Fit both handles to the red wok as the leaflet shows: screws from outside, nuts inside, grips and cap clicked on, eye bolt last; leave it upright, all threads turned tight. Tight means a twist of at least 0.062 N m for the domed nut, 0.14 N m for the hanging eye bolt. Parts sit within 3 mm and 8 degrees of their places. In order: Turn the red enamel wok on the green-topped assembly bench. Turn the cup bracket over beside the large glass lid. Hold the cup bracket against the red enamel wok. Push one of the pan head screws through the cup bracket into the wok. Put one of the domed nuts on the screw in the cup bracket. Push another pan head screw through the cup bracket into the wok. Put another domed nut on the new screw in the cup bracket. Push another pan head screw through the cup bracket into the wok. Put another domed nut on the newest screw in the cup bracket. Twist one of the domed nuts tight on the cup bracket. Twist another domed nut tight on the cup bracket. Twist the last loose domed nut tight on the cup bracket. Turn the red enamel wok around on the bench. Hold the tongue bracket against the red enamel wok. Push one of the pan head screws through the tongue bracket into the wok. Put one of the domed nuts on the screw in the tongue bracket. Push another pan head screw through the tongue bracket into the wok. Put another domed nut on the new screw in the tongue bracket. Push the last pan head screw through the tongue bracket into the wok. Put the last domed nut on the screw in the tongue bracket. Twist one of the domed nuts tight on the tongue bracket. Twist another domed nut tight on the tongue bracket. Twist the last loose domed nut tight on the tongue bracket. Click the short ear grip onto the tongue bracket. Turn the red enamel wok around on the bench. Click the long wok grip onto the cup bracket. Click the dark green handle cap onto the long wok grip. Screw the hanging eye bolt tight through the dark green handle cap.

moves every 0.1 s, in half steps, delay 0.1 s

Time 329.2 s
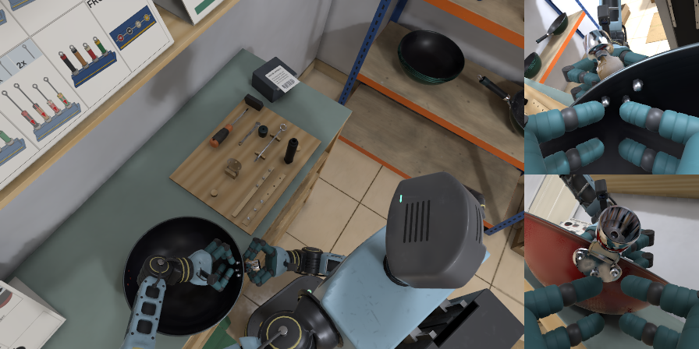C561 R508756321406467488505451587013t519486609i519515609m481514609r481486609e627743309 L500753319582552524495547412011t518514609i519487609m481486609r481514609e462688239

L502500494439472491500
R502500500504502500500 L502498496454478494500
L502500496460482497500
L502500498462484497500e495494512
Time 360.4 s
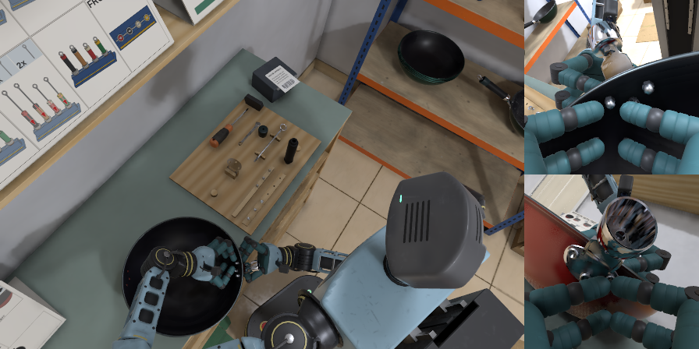C561 R502754322406468486508441580000t519492608i519507608m481506610r481493613e623744311 L501754320580558517494535407012t519514609i519486609m481486609r481514609e460685243

L508502481387454479500
L507500489427470486500
hold
hold
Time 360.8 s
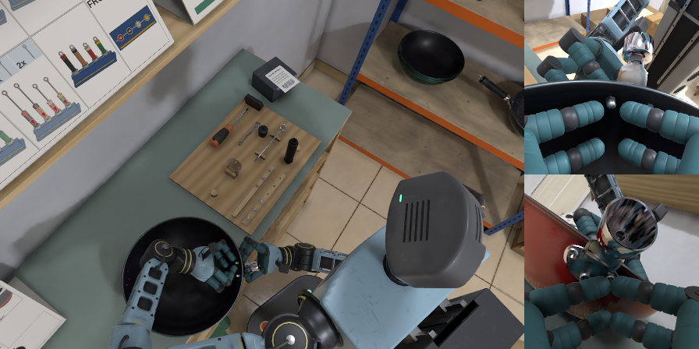C561 R502754322406468486508441580000t519492608i519507608m481506610r481493613e623744311 L502755317584554504518478404012t519514609i519486609m481486609r481514609e459685250

hold
hold
L502498500t500495500i500505500m500505500r500495500
L502498500500500502500
Lt500495500i500505500m500505500
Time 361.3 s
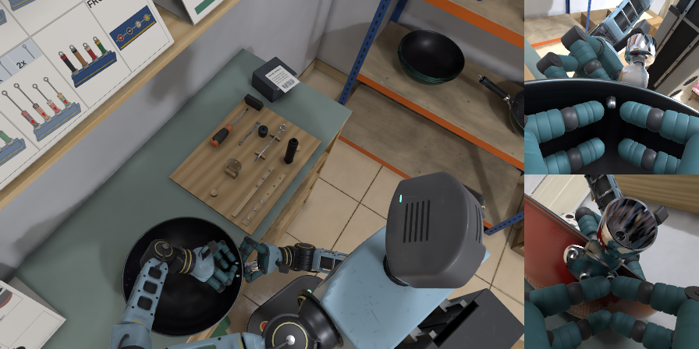C561 R502754322406468486508441580000t519492608i519507608m481506610r481493613e623744311 L502755317584553503519475405011t519514609i519486609m481486609r481514609e459685250

Lt500495500i500505500m500505500r500495500
Lt500495500i500505500m500505500r500495500
L502498500506502500500t500499500i500501500m500501500r500499500
L504498506540516507500t500498498i500504497m500503497r500498498
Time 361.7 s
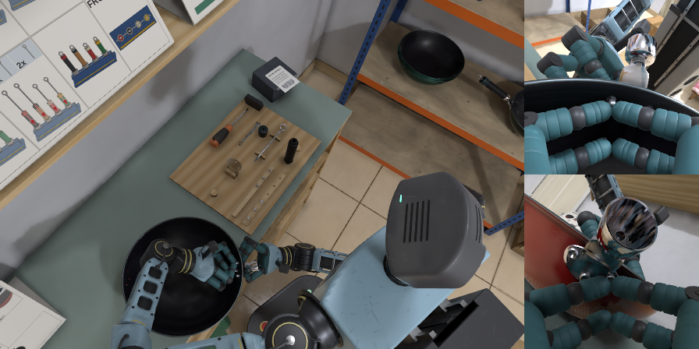C561 R502754322406468486508441580000t519492608i519507608m481506610r481493613e623744311 L502755317584554503520475405000t519507609i519492609m481492609r481508609e459685250

L503498512577532516500t500498497i500504496r500497497
L503496518607544523500t500496498i500506496m500505497r500496497
L503494518620550526500t500496498r500495498
L503490518624552526500m500505497r500495497
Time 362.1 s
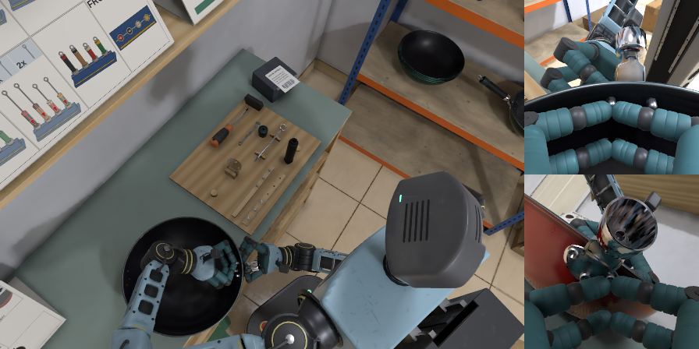C561 R502754322407468486508441580000t519492608i519507608m481506610r481493613e623744311 L502755318581557510507508401000t519507609i519493609m481494608r481506608e459685247

L505488516626552524500t500496497i500507496m500505496
L507484515629552522500
L507484513625548520500t500495496i500508495m500507495r500494495
L505488506591534513500
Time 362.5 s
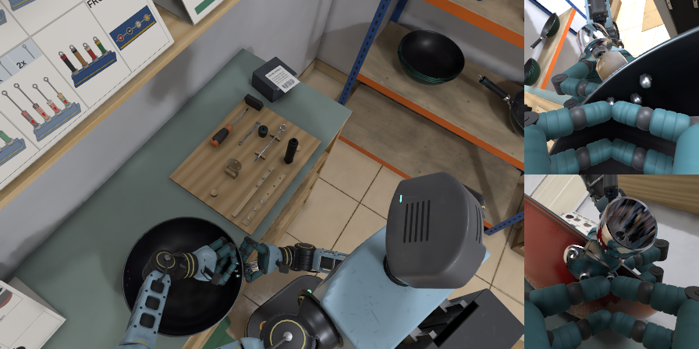C561 R502754322407468486508441580000t519492608i519507608m481506610r481493613e623744311 L502753322579555527476568431000t519507609i519493609m481494608r481506608e461686240

L506492502552518508500
L504496500t500494495i500509493m500508494r500492494
hold
L504500500502500500500t500493494i500511492m500509493
